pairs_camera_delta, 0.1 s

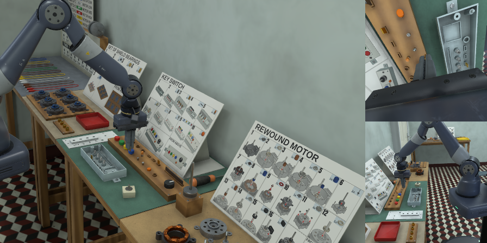R -192 86 1485, -7 92 38, -83 16 -53, 2. Base. Camera 747, 8 -92 -38

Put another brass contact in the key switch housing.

position x=-51 y=-2 z=-6 rotation rx=+0.0 ry=-0.1 rz=+0.2 grip=-2 | base forward=+0 left=+0 turn_left=+0.0
